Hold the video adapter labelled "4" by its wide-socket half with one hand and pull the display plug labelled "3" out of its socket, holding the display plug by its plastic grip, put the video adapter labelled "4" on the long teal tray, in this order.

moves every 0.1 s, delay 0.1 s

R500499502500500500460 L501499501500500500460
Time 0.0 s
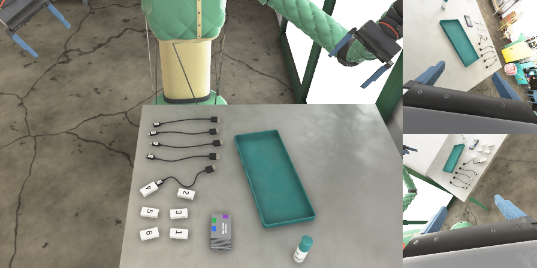C548 R399642460568565466436530430110e294665567 L598651438432561460429457555110e651709544

R501499499500499500460 L498499500500500500460
R504501496499497501460 L492499499499501499460
R510504488498494501460 L482499496499501498460
R515506479498491501500 L472499492499502497460
R521509470497487502500 L461500489499503496467
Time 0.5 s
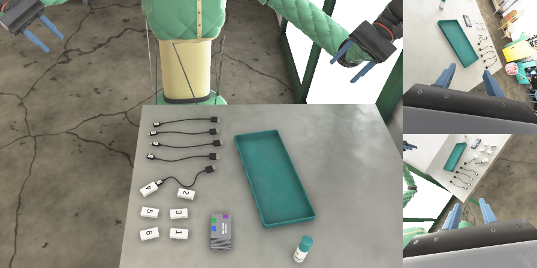C548 R402644454570566470441528424042e299675555 L591651436433563461429459557043e649708541

R525511466496485503500 L454501487498504495500e479500471
R527512464496484503500 L450501487497504494500e476499468
R528512463496483503500 L448500487497504494500e474498467
R527512463496483503500 L450501487498504495500e474497469
R528512463495483503500 L448502486497504495500e472497468
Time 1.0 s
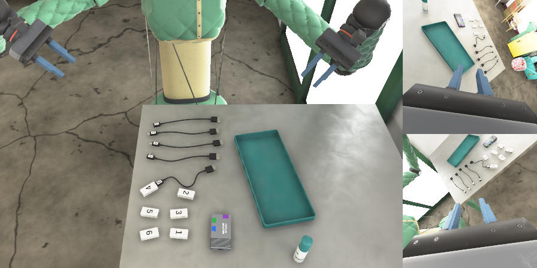C548 R415651435572568487465521409042e318688525 L566653428436568463429468563031e638707526

R527513462495483503500 L449503485497504494500e471497469
R526514463496483503500 L450503485497504494500e471496470
R527514463496483503500 L450503485498504495500e470495471
R527515464495484503500 L450506486498504495500e469496472
R527515463495484503500 L450506485497504495500e468496473
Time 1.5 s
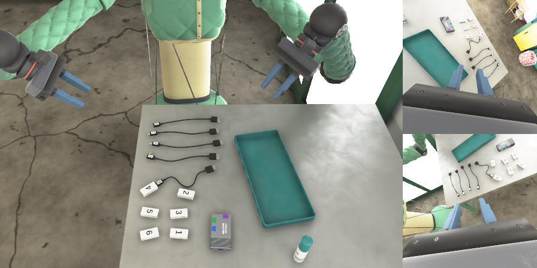C548 R429659415570571505494513401042e339691502 L539656419441573465431478569031e624704511

R527516463495483503500e544493462 L450507484497503494500e466496474
R526517464496483503500e537481467 L452508484498503495500e466496475
R527518465495483504500e537477468 L450510484498504495500e465496476
R525519466495484504500e536474470 L452513483497504494500e466497479
R526521466495484503500e541475471 L453514483497504494500e466497480
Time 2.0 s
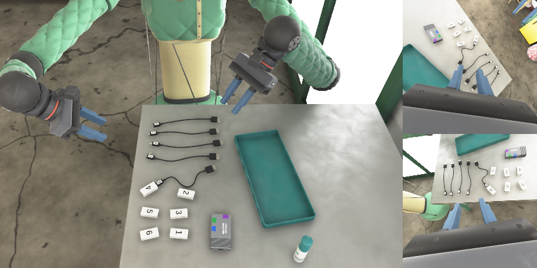C548 R443669395562576521525506403042e357682486 L513662410447577466435488575031e607701499

R524523467495484503500e541473473 L455516483497504495500e466498482
R526525469495484503500e548478473 L456520483498504495500e465500483
R522525474496485503500e548485476 L462522484498503495500
R520526480496487503500e542486480 L468522486498503495500
R515524488496489502500e531488486 L477519488498502497500
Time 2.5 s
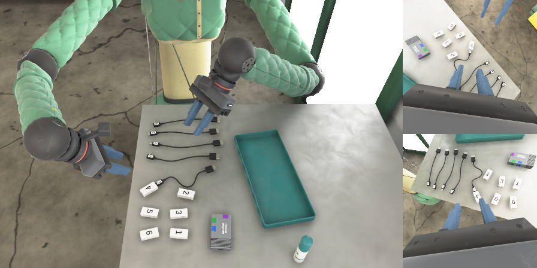C548 R454683380551580532550502414042e376672475 L491673401452581467439496579031e592699491

R510520494497492502500 L482516492498502498500
R507516498498494502500 L488513495498501498500
R505510501498496501500 L494509497
R503505502 L498504498
L500501500500501500500
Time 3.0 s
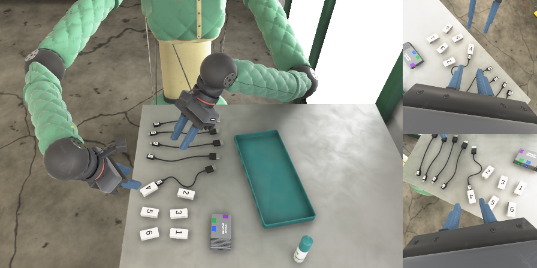C548 R457690378546582534559500419042e380671473 L485679398454582466440500580031e588701490

R500499501500500500500
hold
R501498502
L501498501
hold
R501498501 L501496502
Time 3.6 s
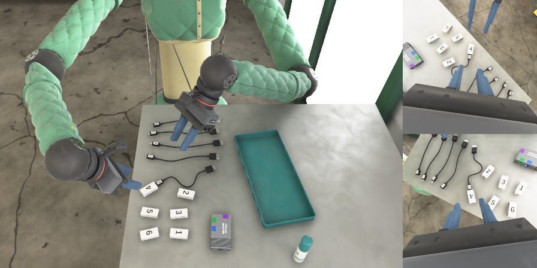C548 R457690378546582534559500419042e380671473 L485679398454582466441500581031e588701490

hold
L502497502
hold
hold
L500498501
Le505491498
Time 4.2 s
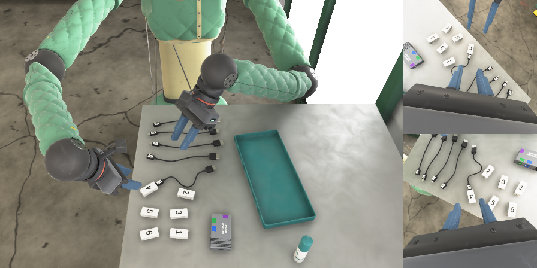C548 R457690378546582534559500419042e380671473 L485679398453582466441500581031e588700490

Le516479498
Le521471498
Le518471498
Le518470499
Le516470499
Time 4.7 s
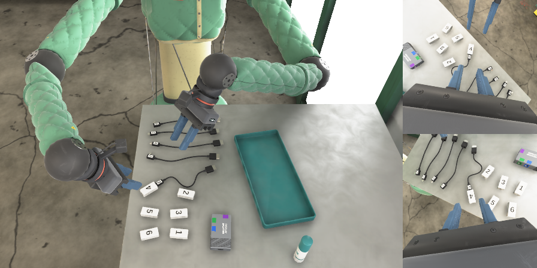C548 R457690378546582534559500419042e380671473 L485679398454582466441500581031e599686490

Le510478499
L501498502500500500500
hold
hold
hold
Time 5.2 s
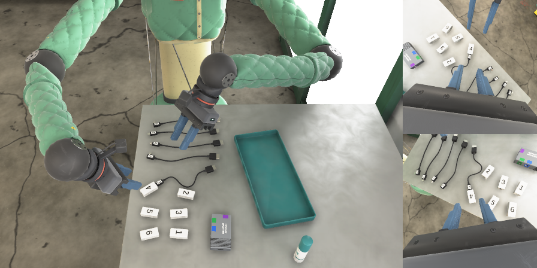C548 R457690378546582534559500419042e380671473 L485679398454582466441500581031e603679490

R504503503 L495506497
R507509505 L488515492
R509518507500499500500 L480528486500499500500
R510524507 L476537483
R509525506500499500500 L478542484500499500500
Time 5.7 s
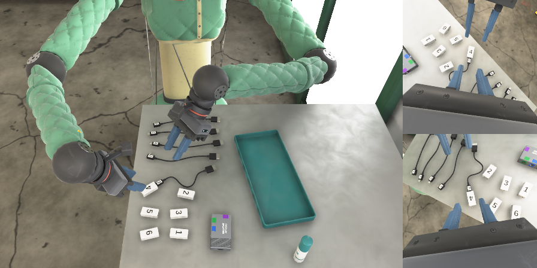C548 R460697380546582534560500420042e380676474 L478690393454582466440500580031e596684488

R508524506 L482541487
R506520505 L488536492
R504516504 L492528496
R502510503 L497518498
R501506502 L499512500
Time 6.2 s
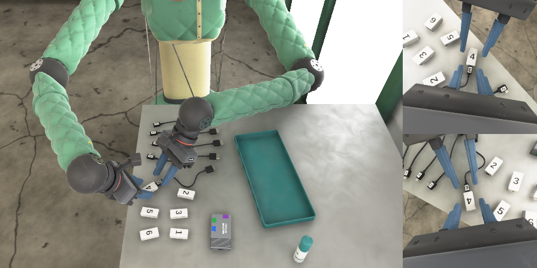C548 R463708382546582535560500420042e380681475 L472707388454582466440500580031e590691488

R501502501 L500504500
hold
hold
R501498502500500500460
R501498502500500500460
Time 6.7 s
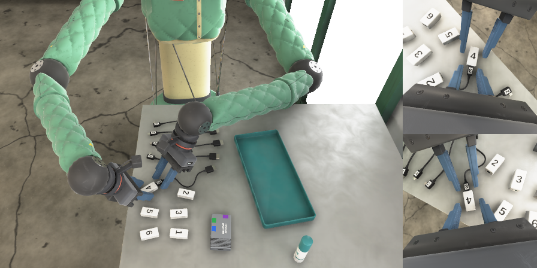C548 R463709382546582535560500420040e380681475 L471709388454582466440500580031e589692488

R500498501500500500460
L500498501
hold
L500498501500499500469
hold
